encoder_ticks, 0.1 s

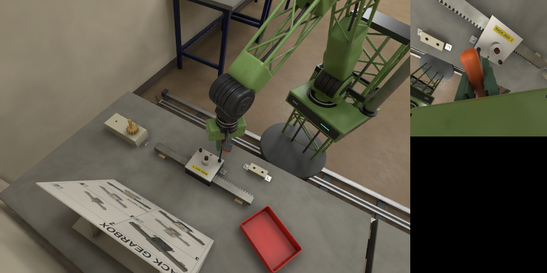R joints -5 29 102 1 49 115, 811 71 139, 0 1 -100, 94 -34 0, 17. Torso joints 537. Base. Camera 1104 368 763, -35 -48 -81, -84 55 4
1988,2379,3208,2055,2602,3353,17,537,0,0,2048

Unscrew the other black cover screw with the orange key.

1988,2378,3209,2053,2600,3576,0,537,0,0,2048
